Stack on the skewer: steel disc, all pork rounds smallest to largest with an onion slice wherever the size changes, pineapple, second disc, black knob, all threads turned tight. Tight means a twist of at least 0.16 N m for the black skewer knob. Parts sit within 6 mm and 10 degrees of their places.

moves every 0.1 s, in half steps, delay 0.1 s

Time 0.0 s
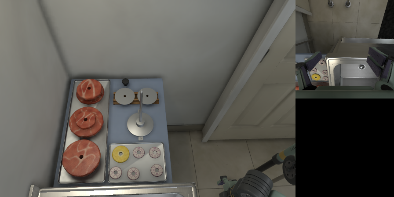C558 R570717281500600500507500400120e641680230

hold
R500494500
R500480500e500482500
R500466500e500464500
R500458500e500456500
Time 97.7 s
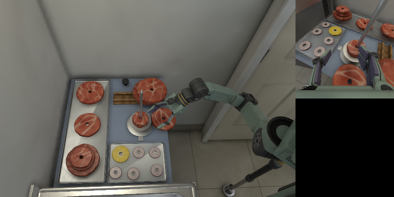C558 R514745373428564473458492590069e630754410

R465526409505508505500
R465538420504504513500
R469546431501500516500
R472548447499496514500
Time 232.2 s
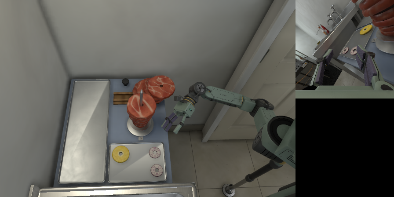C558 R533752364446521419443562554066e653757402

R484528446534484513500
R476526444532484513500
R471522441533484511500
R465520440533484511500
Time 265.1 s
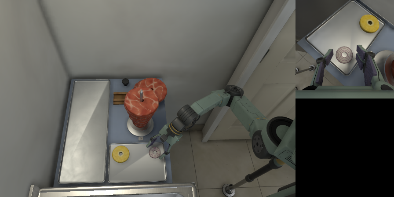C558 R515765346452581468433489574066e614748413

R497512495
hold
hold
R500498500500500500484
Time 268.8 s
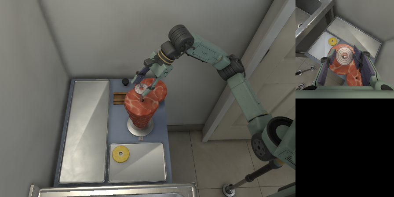C558 R496688383447582476446489583051e594697417

hold
R502510500
R504520501
R502530500
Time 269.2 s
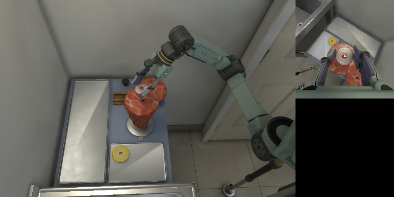C558 R497690383447582476446489583051e595698418

R500538500
R500544500
R500548500e509542506
R500552500
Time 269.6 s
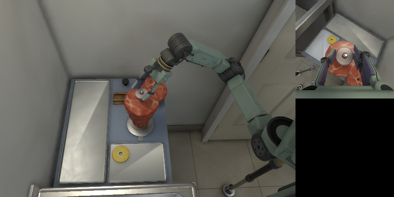C558 R497698383447581476446489583051e597703419

R500558500
R502548500
R500526500500500500515
R500510500
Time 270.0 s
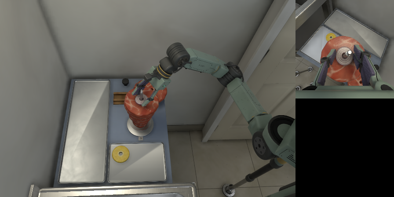C558 R497709383447581476446489583051e599712420

R500504500
hold
hold
hold
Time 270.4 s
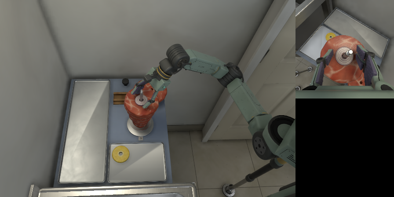C558 R497710383447581476446489583066e599712420

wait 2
R511492504
R524484511
R544472523e529500508
R559464532496500499500
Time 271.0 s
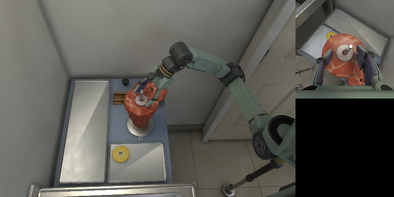C558 R502706386447581476446489583066e603712420

R549470542485504501500
R527482550473508501467
R506500550467510500500
R495510546465512501500
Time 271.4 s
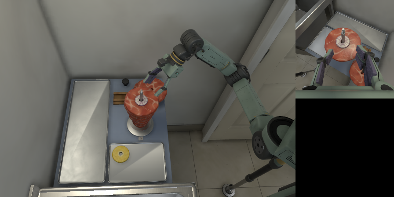C558 R509702396445576466450503587059e610716421

R492512539465512501500
R491514537465512501500
R490514531467514502500
R493514527467516500500
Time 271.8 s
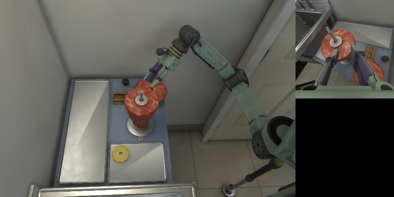C558 R507705404440564452458526587033e611725420

R498512522467516500500
R503510517469518500500
R508510512470520498500
R515510505472520498500
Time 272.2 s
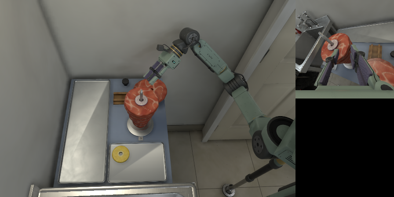C558 R508708408434553447471547583033e614733419

R521508498472522496500
R527506495473524494500
R530506492475524495500
R533508490477526493500
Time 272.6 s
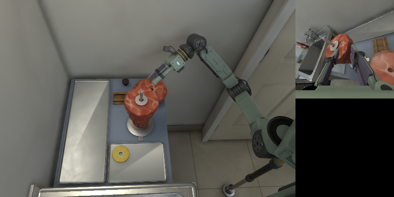C558 R513709407426544450487564575033e623742416

R531512490477526491500
R530512494480526490500e536534483
R527518499480528490500e534530482
R522524502480528490500
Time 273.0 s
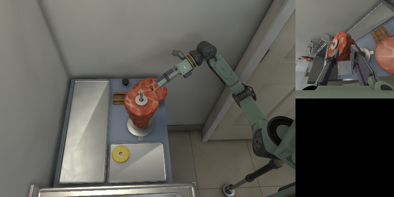C558 R520712405419542459507576564033e632750412

R518534504482528490500
R515544505484530491500
R516558503483532495500
R516570499482530498500
